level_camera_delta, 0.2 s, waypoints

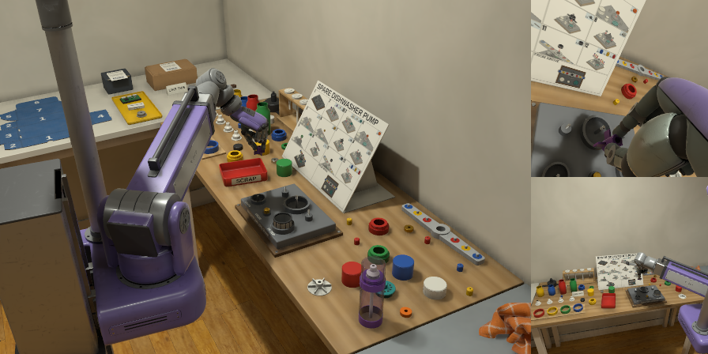R -62 785 1542, 1 100 0, 99 -1 -12, 0, tips 15 42 121, 15 65 122, 7 33 71, -8 28 64, -17 31 56. Base. Camera 1856, -2 50 87, 100 5 0

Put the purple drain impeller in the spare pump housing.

R488566502500512501501t500512495i502487497m500500500r500500499l500500501 B500500500
